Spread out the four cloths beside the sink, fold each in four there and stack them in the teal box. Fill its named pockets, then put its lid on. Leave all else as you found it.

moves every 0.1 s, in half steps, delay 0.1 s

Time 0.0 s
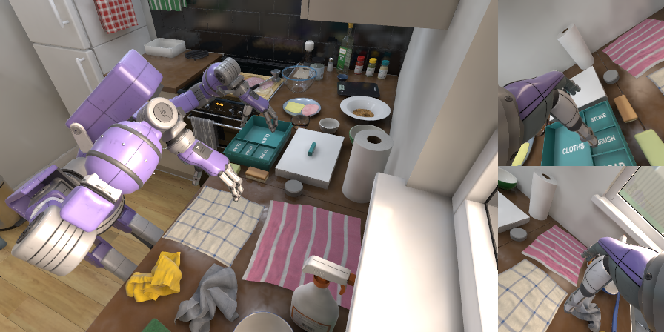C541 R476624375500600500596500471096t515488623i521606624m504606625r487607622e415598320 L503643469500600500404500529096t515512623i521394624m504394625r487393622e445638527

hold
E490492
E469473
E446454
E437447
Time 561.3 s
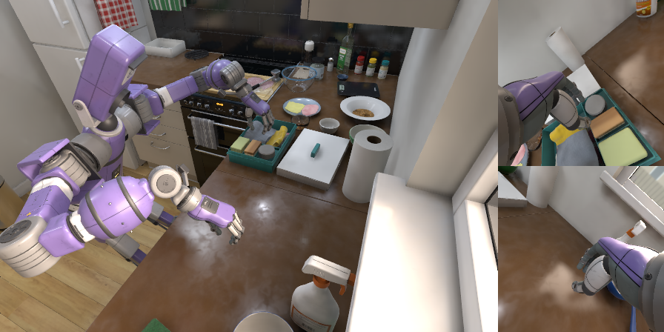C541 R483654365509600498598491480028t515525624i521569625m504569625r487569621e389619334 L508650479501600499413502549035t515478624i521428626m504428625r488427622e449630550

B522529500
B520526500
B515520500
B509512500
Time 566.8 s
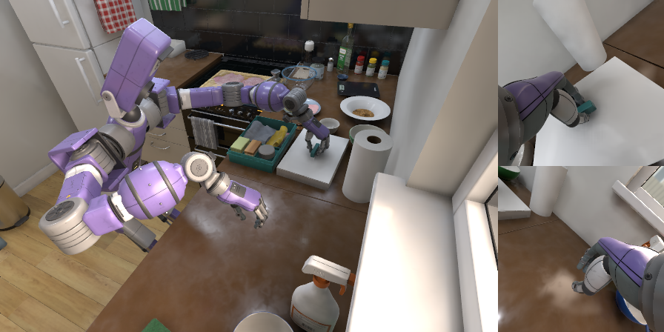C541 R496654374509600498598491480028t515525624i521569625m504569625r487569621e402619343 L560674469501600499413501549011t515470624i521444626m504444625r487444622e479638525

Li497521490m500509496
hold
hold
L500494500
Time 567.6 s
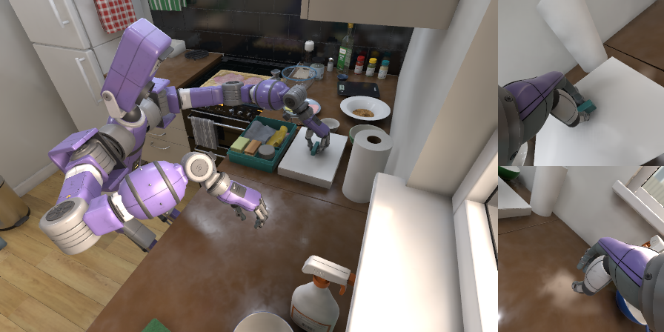C541 R496654374509600498598491480028t515525624i521569625m504569625r487569621e402619343 L560671469501600499413501549010t516469624i521444626m504444625r488445622e479637525

L500450500
L500448500e501466494
L498448498
L496450501
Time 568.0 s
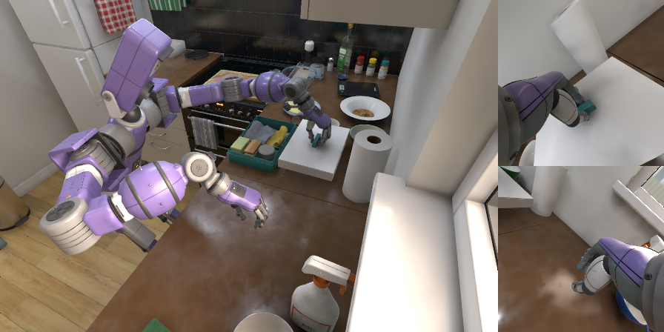C541 R496655374509600498598491480028t515525624i521569625m504569625r487569621e402619343 L560661469501600499413501549010t516469624i521444626m504444625r488445622e479632524

L494456501
L489470506
L481478509
L470484516500498500500m501508496r501506497
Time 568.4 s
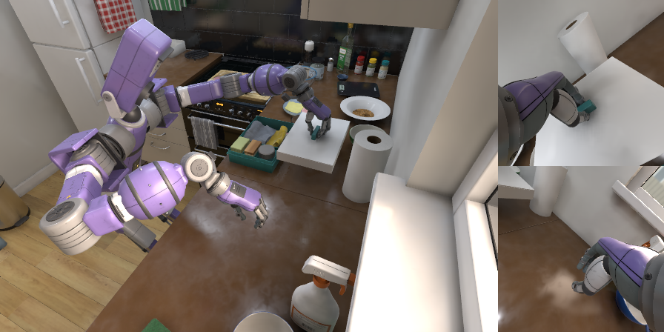C541 R496654374509600498598491480028t515525624i521569625m504569625r487569621e402619343 L558653470501600499413501549010t516469624i521444626m504444625r488445622e479627524

L458486520
L453490523500498500500
L456494520
L458498520
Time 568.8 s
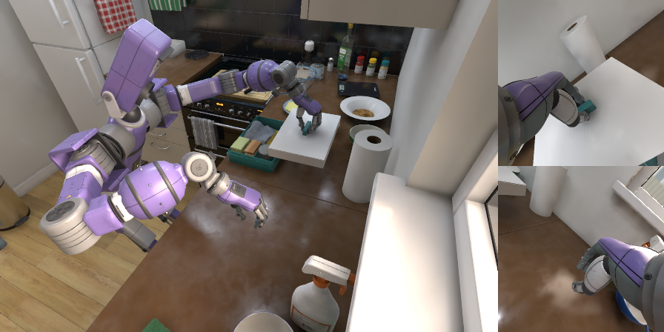C541 R496654374509600498598491480028t515525624i521569625m504569625r487569621e402619343 L549650474502600499412502547010t516469624i521444626m504445625r488446621e477628533

L458498520
L458498520500498500500
L458498520e478498542
L458500520500498502500
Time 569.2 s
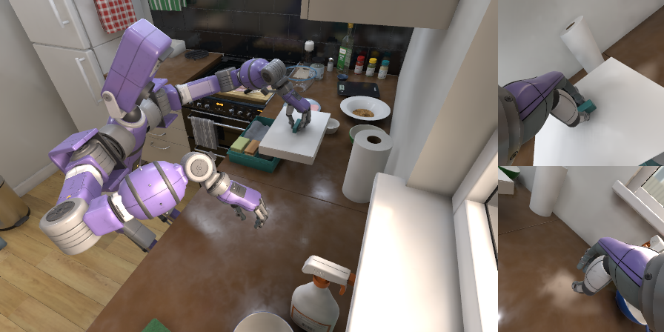C541 R496654374509600498598491480028t515525624i521569625m504569625r487569621e402619343 L540650479502600499411503546010t516469624i521444626m504445625r488446621e473630543

L458498520
L458500520
L460498520
L460500520500498500500
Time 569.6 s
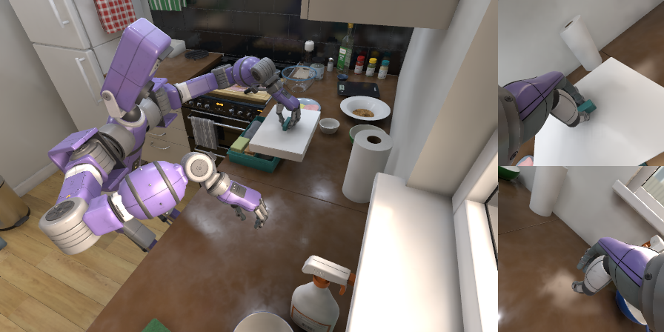C541 R496654374509600498598491480028t515525624i521569625m504569625r487569621e402618343 L531650483502600499411502546010t516469624i521444626m504445625r488446621e468630550

L458500518t502464484i498522490r500504498
L458500518
L460498520
L462498520500498502500
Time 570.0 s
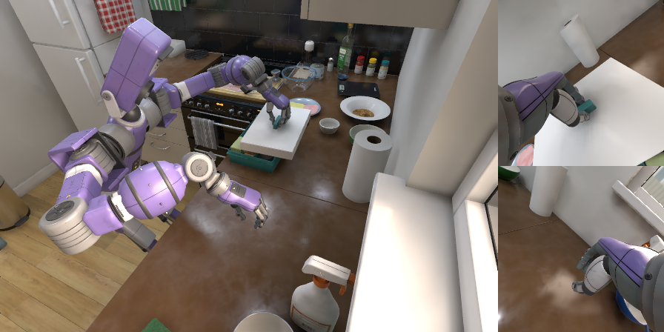C541 R496654374509600498598491480028t515525624i521569625m504569625r487569621e402618343 L523651487502600499411503545010t516469624i521444626m504444625r487446621e463631557

L460500518
L464504515
L468510515
L473512512
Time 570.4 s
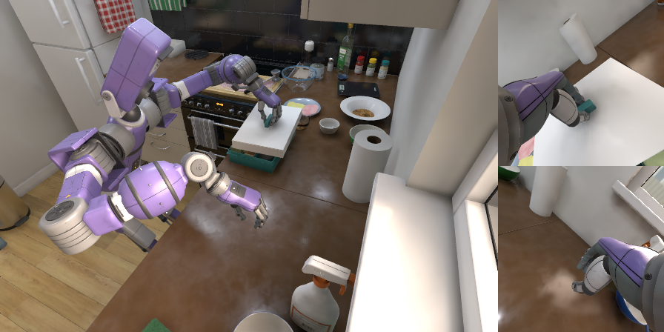C541 R496654374509600498598491480028t515525624i521569625m504569625r487569621e402618343 L514651491502600499410502544010t516469624i521444626m504444625r487446621e458631563

L477512509t501465484i498523489r501505498
L483508507
L489504506
L494502503
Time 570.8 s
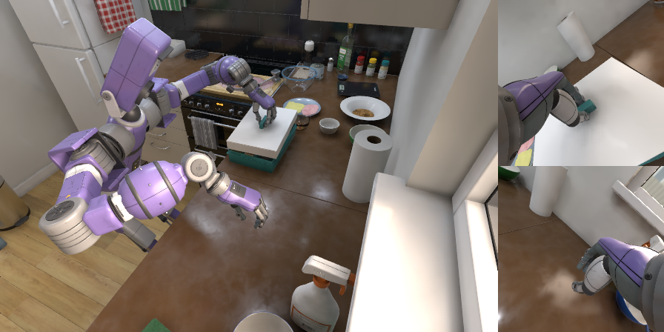C541 R496654374509600498598491480028t515525624i521569625m504569625r487569621e402618343 L510654493502600499410502544010t516469624i522444626m504444625r487445621e454632567

hold
hold
hold
L500500500500502500500
L502500500500504500500
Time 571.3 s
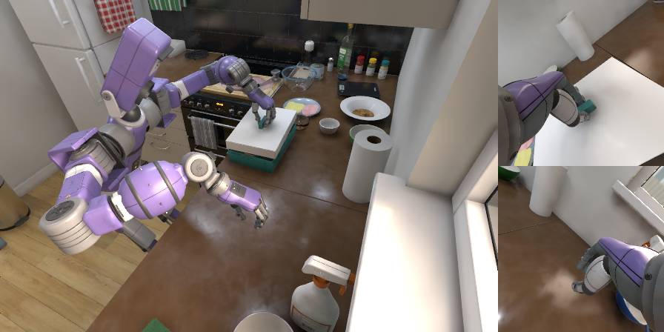C541 R496654374509600498598491480028t515525624i521569625m504569625r487569621e402618343 L510654493502600499410502544010t516469624i522444626m504444625r487445621e453632567

L502502500500506500500
L500504498498506500500t500465484m501507497
L500506500498504500500
L500508500500502500500
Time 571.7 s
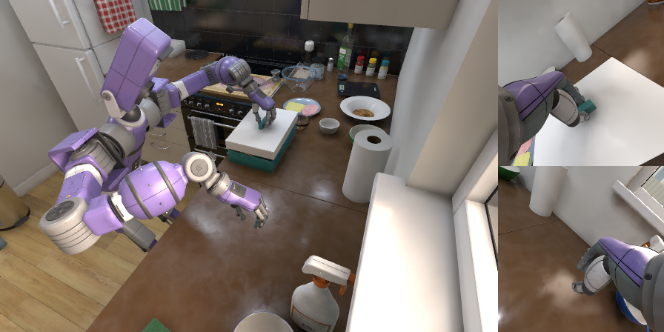C541 R496654374509600498598491480028t515525624i521569625m504569625r487569621e402618343 L510655493501600498412502548010t516469624i522444626m504444625r487445621e453632567

L500510500
L500510500
L500508500
hold
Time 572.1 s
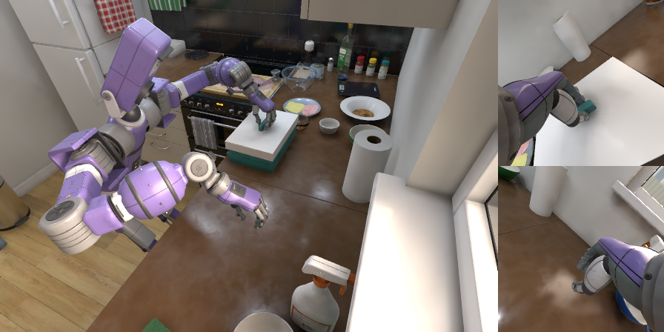C541 R496654374509600498598491480028t515525624i521569625m504569625r487569621e402618343 L510657493501600498413502548010t515469624i522444626m505444625r487445622e453633568

hold
L500500500
hold
hold
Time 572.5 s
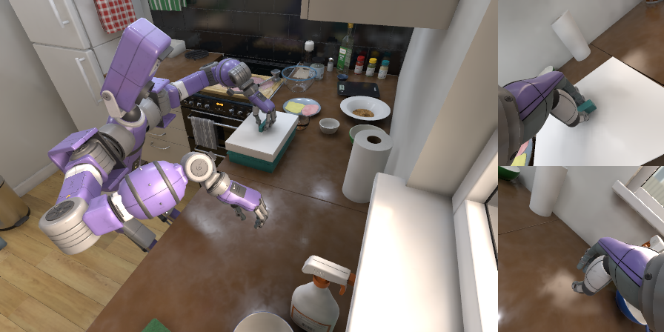C541 R496654374509600498598491480028t515525624i521569625m504569625r487569621e402618343 L510658493501600498413502548010t515469624i522444626m505444625r487445622e452633568

L498500500
L496502499t501465484r501507497
hold
L498500500500498500500
L500502500
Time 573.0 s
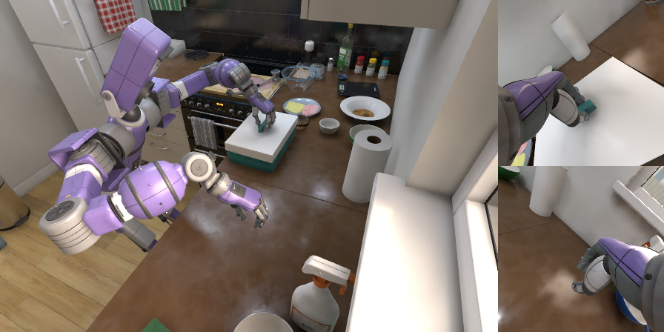C541 R496654374509600498598491480028t515525624i521569625m504569625r487569621e402618343 L509659493501600498413502548010t515469624i522444626m505444625r487445621e452633568

L500504500
L500506500
L500508500
L500510500
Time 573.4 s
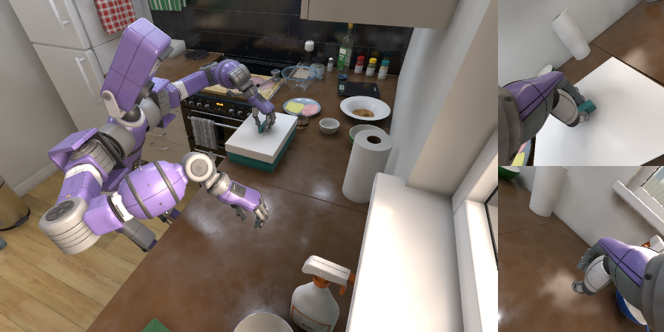C541 R496654374509600498598491480028t515525624i521569625m504569625r487569621e402618343 L509660493501600498412502548010t515469624i522444626m505444625r487445621e452634568

L500510500
L500506500
L498504500
hold
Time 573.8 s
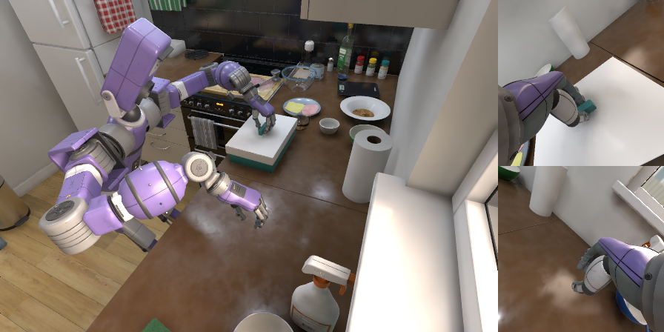C541 R496654374509600498598491480028t515525624i521569625m504569625r487569621e402618343 L509662493501600498412502548010t515469624i522444626m505444625r487445621e452634569

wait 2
L500502500
L500504500
L500508500
L500510500
L500512500
L500516500
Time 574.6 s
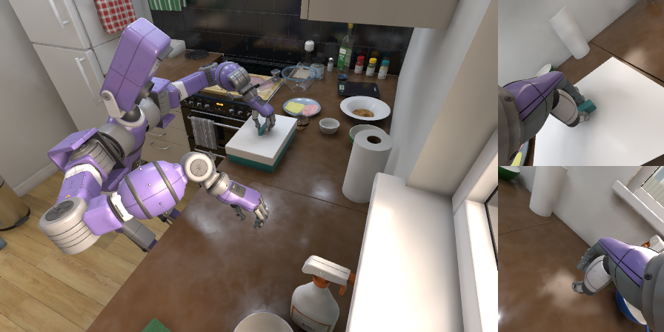C541 R496654374509600498598491480028t515525624i521569625m504569625r487569621e402618343 L509663493502600498412503548010t515469624i522444626m505444625r487445621e451635569

L500518500
L500520500
L500522500
L500524500t504465484i497522490m500509495r501504498
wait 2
L500518500
L500512500
L500506500
L500500500e498490502
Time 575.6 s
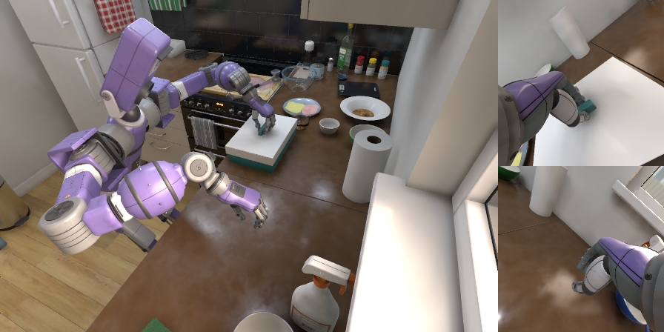C541 R496654374509600498598491480028t515525624i521569625m504569625r487569621e402618343 L509663493502600498412502548010t516469624i522444626m505444625r488445621e451635569

L500496500e498492502
L500494500
L500492500
L500490500
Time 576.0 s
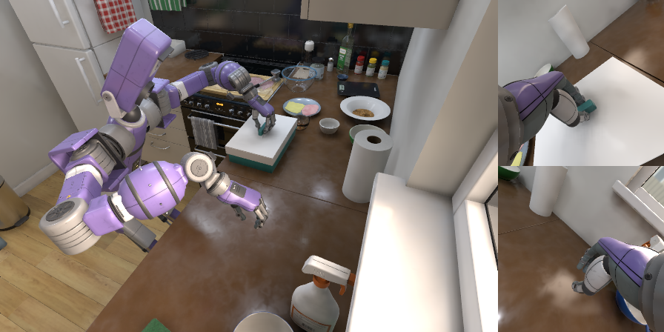C541 R496654374509600498598491480028t515525624i521569625m504569625r487569621e402619343 L509662493501600498412502548010t516469624i522444626m505444625r488445621e451634569

hold
hold
hold
L502492500
L502484500
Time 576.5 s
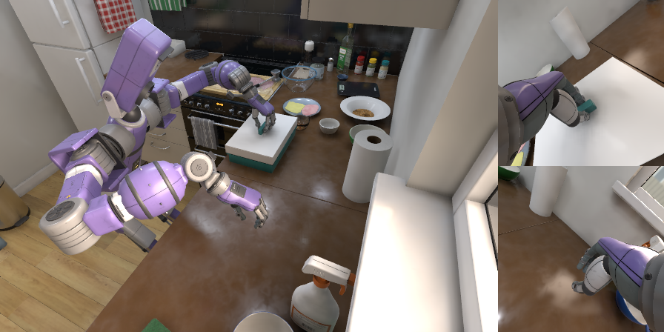C541 R496654374509600498598491480028t515525624i521569625m504569625r487569621e402619343 L509661493501600498412502548010t516469624i522444626m505444625r488445621e451633569

L502482500
L500484500
hold
hold
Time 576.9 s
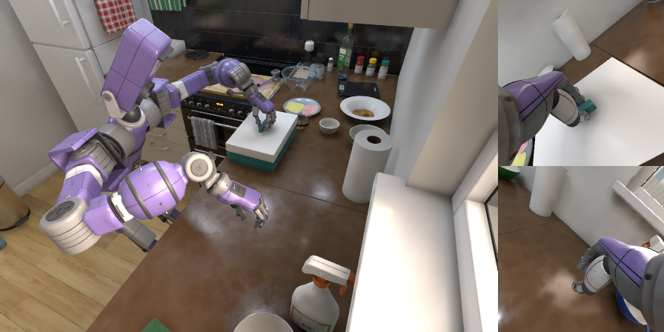C541 R496654374509600498598491480028t515525624i521569625m504569625r487569621e402619343 L510658493501600498412502548010t516469624i522444626m505444625r488445621e452633568

L500504500
L500510500
L500512500
L498512500
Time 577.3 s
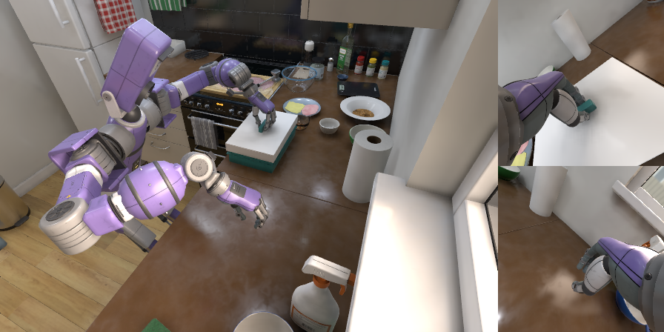C541 R496654374509600498598491480028t515525624i521569625m504569625r487569621e402619343 L510659493501600498412502548010t516469624i522444626m505444625r488445621e452633568

L500510500
L500508500
L500504500
hold
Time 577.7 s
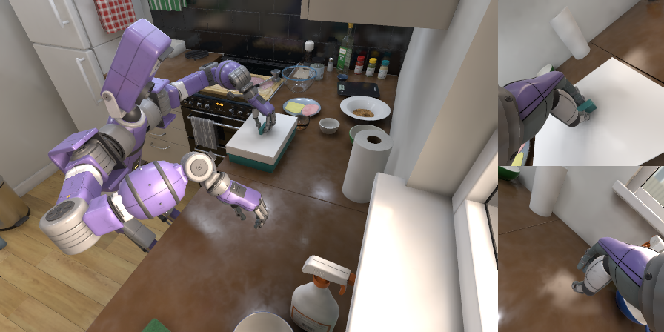C541 R496654374509600498598491480028t515525624i521569625m504569625r487569621e402619343 L510662493501600498412502548010t516469624i522444626m505444625r488445621e452634569

hold
L500500502500502498500
L500500502498504498500t502465484r500504499
hold
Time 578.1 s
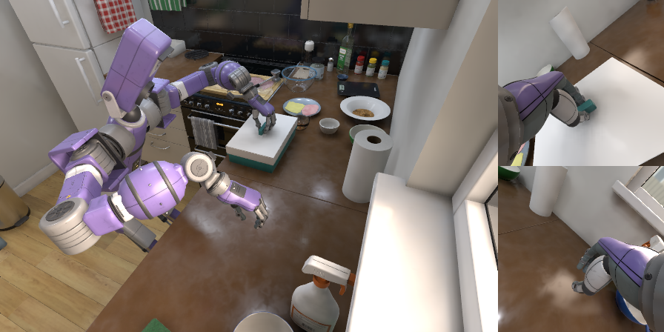C541 R496654374509600498598491480028t515525624i521569625m504569625r487569621e402619343 L510662493502600498413503549010t516469624i522444626m505444625r488445621e451634569

L500502500
L500504500
L500506500
L498506500r501505498
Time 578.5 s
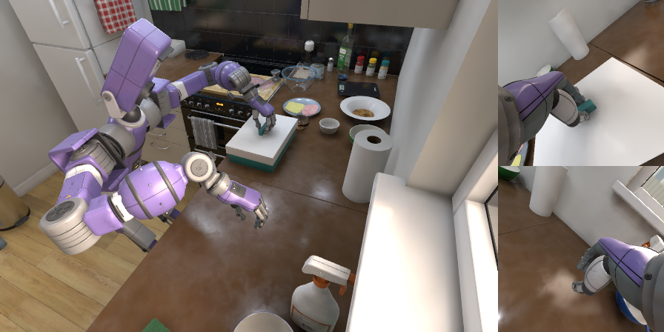C541 R496654374509600498598491480028t515525624i521569625m504569625r487569621e402619343 L510662493502600497413503549010t516469624i522444626m505444625r487445622e451634569

L498510500
L500514500
L500518500
L500520500
L500522500
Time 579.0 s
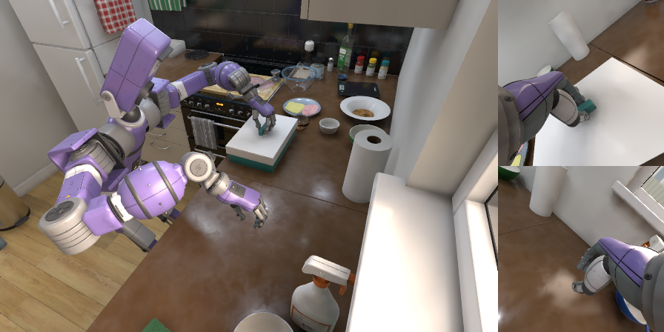C541 R496654374509600498598491480028t515525624i521569625m504569625r487569621e402619343 L510663493503600497413504549010t516469624i522444626m505444625r488445622e450634570

L500524500
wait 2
L500516502
L498510502
L500504500
L500500500
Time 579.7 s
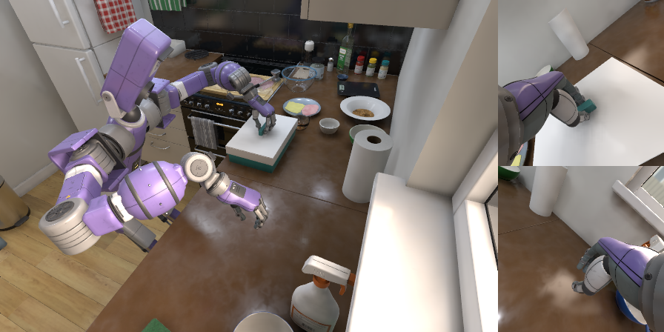C541 R496654374509600498598491480028t515525624i521569625m504569625r487569621e402619343 L510663493502600497413503549010t516469624i522444626m505444625r488445622e451634569

L500498500
L500494500
hold
hold
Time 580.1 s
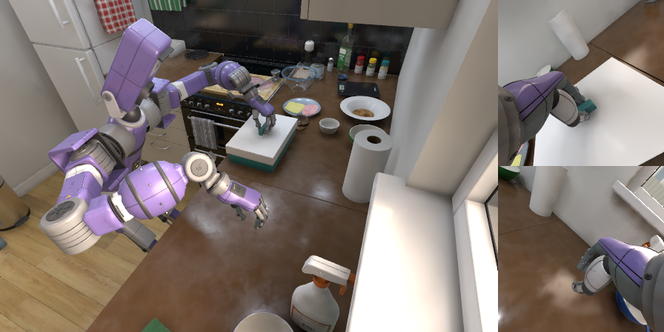C541 R496654374509600498598491480028t515525624i521569625m504569625r487569621e402619343 L510662493502600497413503549010t516469624i522444626m505444625r488445622e451634569

hold
L500502500
L500504500
L498508500
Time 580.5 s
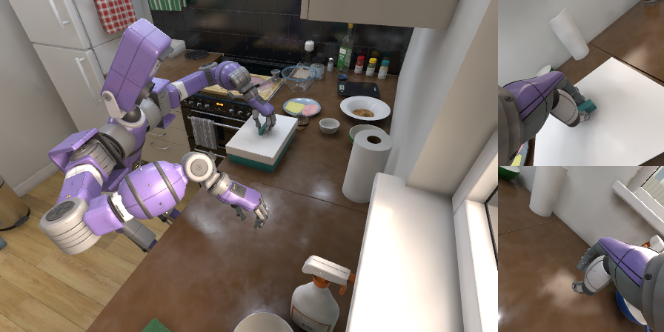C541 R496654374509600498598491480028t515525624i521569625m504569625r487569621e402619343 L510662493502600497413503549010t516469624i522444626m505444625r488445622e451634569

L498508500
L498504500
L500500500
hold
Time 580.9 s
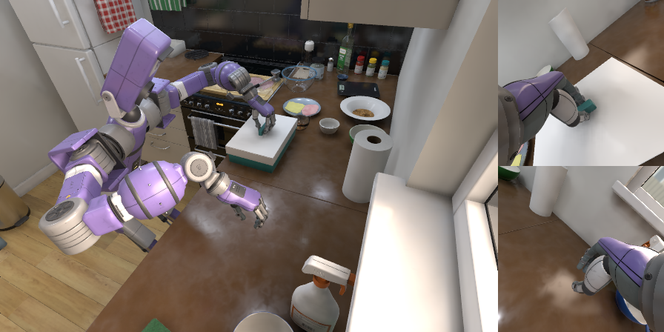C541 R496654374509600498598491480028t515525624i521569625m504569625r487569621e402619343 L509662493502600497413503549010t516469624i522444626m505444625r488445622e451634569

L500500500
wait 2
Lt501481494i498512496m500505498r500502499
Lt500499500i500501500m500501500r500501500
Lt500501500i500499500m500499500r500499500
Lt500501500i500498500m500498500r500498500
Lt500501499i500498499m500497499r500497500
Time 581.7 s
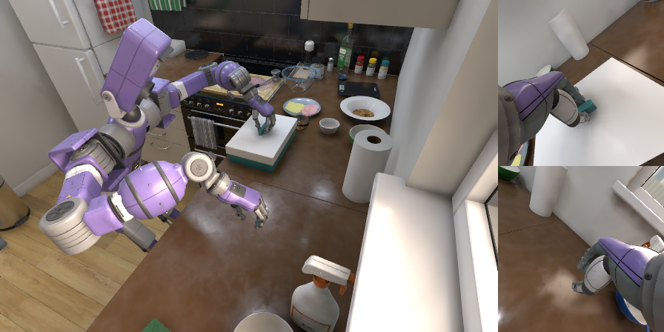C541 R496654374509600498598491480028t515525624i521569625m504569625r487569621e402619343 L510662493502600497413503549013t516471625i522443627m505444625r488445622e451634569

Lt500502499i500497499r500497500
Lt499507499i500489499m500492500r500491500
Lt499509500i499487500m500488501r500488500
Lt499505501i499490500r500488500
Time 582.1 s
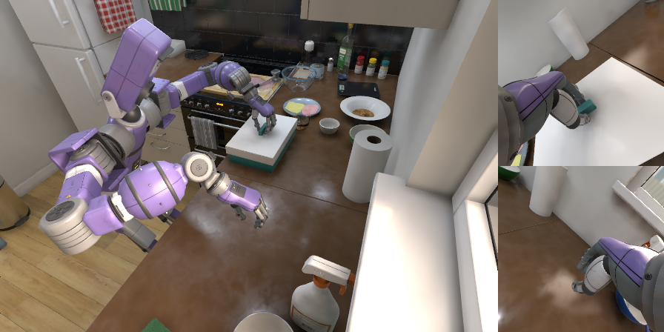C541 R496654374509600498598491480028t515525624i521569625m504569625r487569621e402619343 L510662493502600497413503549020t516474624i522438626m505439625r488440622e451634569

Lt499501501
hold
Lt500498500
hold
L500498500i500501500
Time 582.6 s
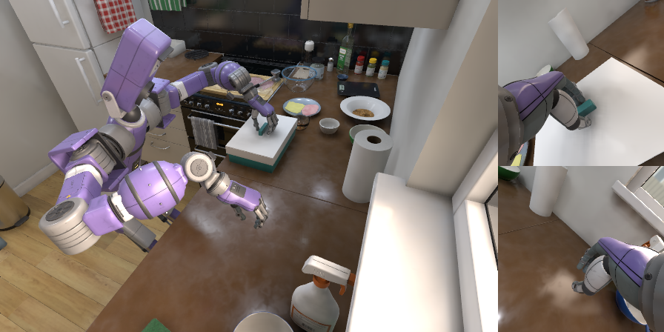C541 R496654374509600498598491480028t515525624i521569625m504569625r487569621e402619343 L509662493502600497413503549035t515478625i521428626m505429625r488428622e451634569

Lt500498500
Lt500499500
Lt499500500
Lt500501500
hold
R500498500t500493500i500507500m500507500r500507500 L500496500t500505500i500495500m499495500r500496500
R500496500t500487500i500512500m500512500r500513500 L500486500t500510500i500490500m499490500r500490500
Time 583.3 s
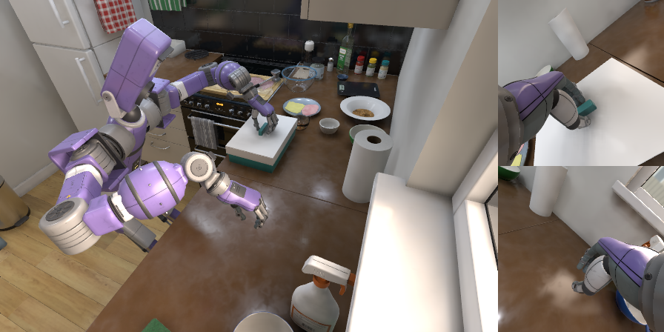C541 R496654374509600498598491480028t515525624i521569625m504569625r487569621e402619343 L509662493502600497413503549033t515477625i521429626m505429625r488428622e451634569

R498490498t500483500i500517500m500516500r500514501 L500474500t500515500i500485500m500485500r500486500
R495484497500500498500t500482500i500517500m500517500r500517500 L500464500t500517500i500483500m500483500r500484500
R491476495t500482500i500517500m500518500r500518500 L500452500t500518500i500482500m500482500r500483500
R487470494499500496500t500484500i500516500m500518500r500518500 L500444498t500518499i500484500m500482500r500482500e511480492
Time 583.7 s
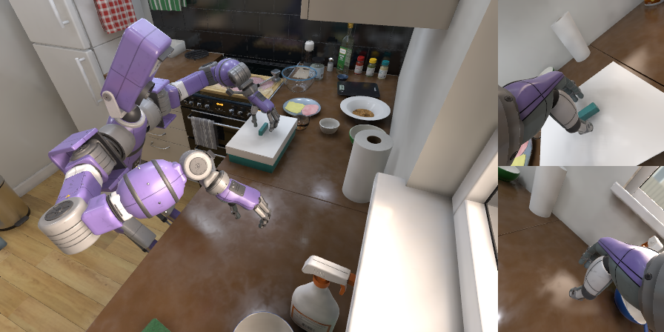C541 R496652373509600498597490480062t515509624i521586625m504585625r487585622e401618343 L509657493502600497413503549063t515492625i521414626m504414626r488414622e452633569

R481460493499500496500t500485499i500511500m500515500r500515500 L497442494499498496500t500515498i499489499m500485499r500489500
R473454492499500494500i500506500r500509500 L492442487497496490500i500492498r500491499
R468452490499500492500i500504499 L488444484496496488500i500496499
R468450488499500492500 L485444480496496488500m500499500
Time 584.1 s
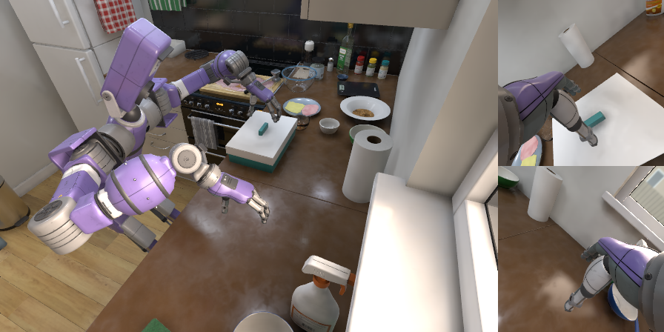C541 R492644372513599497597487480096t515489623i521603625m504605625r487605622e397617342 L509645492505600496412506548096t515511623i521396625m504394625r488397622e454629567

R468456488499500494500 L485448480496496488500
R470462490499500494500 L483452478497496490500
R477468491 L483460480495498493500
R480472491498500498500 L485468482495498493500
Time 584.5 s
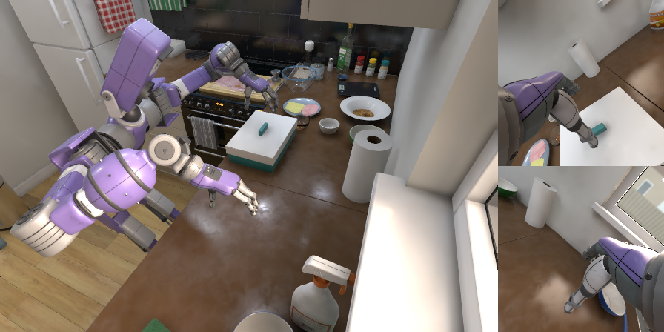C541 R485635370518598497596481480096t515488623i521605624m504606625r487606622e390616340 L506633487514599494412515545096t515512623i521394624m504393625r488393621e456626564

R485480494498500498500 L488476486497498494500
R487486496500500498500 L490482489497498496500
R493492497 L495488493
R498496498 L499496496500500498500
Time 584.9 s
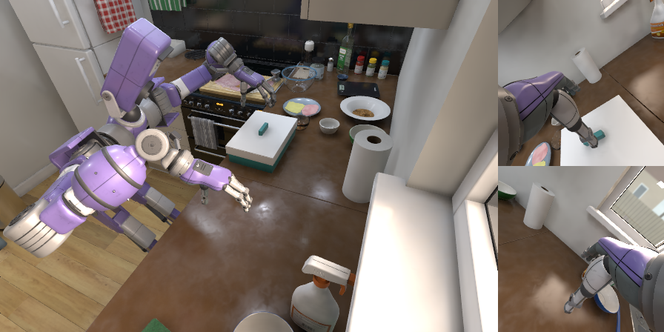C541 R481630368520598496596480480096t515488623i521605624m504606625r487606622e387616340 L503628484518598491412520543096t515513623i521394624m504393625r488393621e458624562

hold
hold
hold
hold
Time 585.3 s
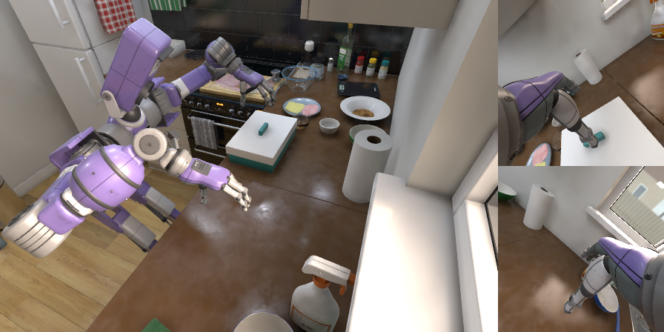C541 R481629368520598496596480480096t515488623i521605624m504606625r487606622e387616340 L503627483519598491412521543096t515513623i521394624m504393625r488393621e458624562

hold
hold
hold
hold
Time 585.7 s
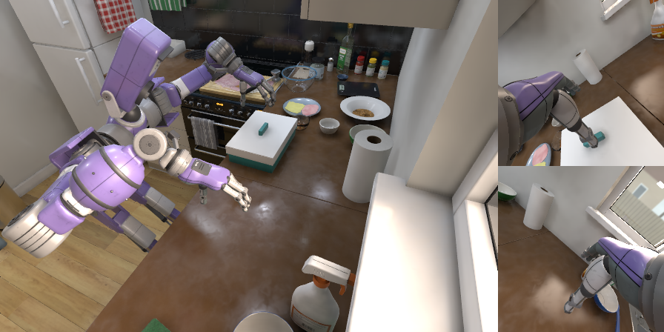C541 R481629368520598496596480480096t515488623i521605624m504606625r487606622e387616340 L503627483519598491412521543096t515513623i521394624m504393625r488393621e458624562

hold
hold
hold
hold
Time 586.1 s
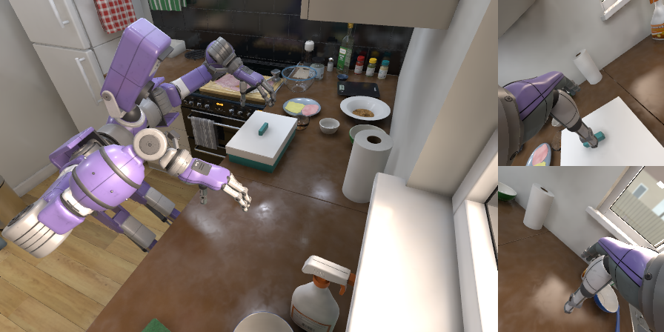C541 R481629368520598496596480480096t515488623i521605624m504606625r487606622e387616340 L503627483519598491412521543096t515513623i521394624m504393625r488393621e458624562

done
